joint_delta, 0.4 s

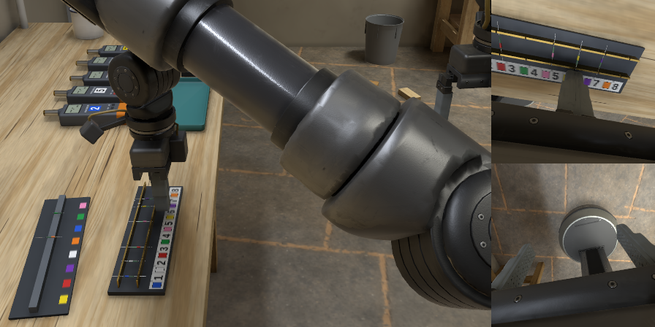R joints 141 -13 -130 97 -30 43 -154, 455 45 1004, 0 0 -100, 0 -100 0, 110. L joints -43 133 15 98 -49 27 30, 487 509 892, 0 -4 -100, 99 -16 0, 0. Torso joints 637. Camera -256 475 1397, 85 -11 -51, -12 -99 0

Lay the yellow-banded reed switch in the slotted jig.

L496499501501503496502500
